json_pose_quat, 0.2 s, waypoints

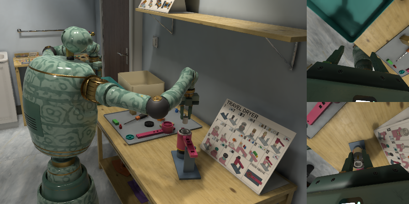R 420 -491 201, 0 0 -100, 76 -65 0, 26. L 439 301 210, 0 0 -100, 19 -98 0, 80. Base. Camera -628 -1230 792, 68 63 -38, 68 -73 3
{"right": {"position": [0.420, -0.491, 0.201], "rotation": [0.000, -0.908, -0.418, -0.002], "gripper": 0.026}, "left": {"position": [0.439, 0.301, 0.210], "rotation": [0.001, 0.996, 0.094, 0.000], "gripper": 0.080}, "base": [0.000, 0.000, 0.000]}

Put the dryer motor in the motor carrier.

{"right": {"position": [0.382, -0.520, 0.210], "rotation": [-0.003, -0.907, -0.422, 0.001], "gripper": 0.018}, "left": {"rotation": [0.001, 0.996, 0.093, 0.001]}}
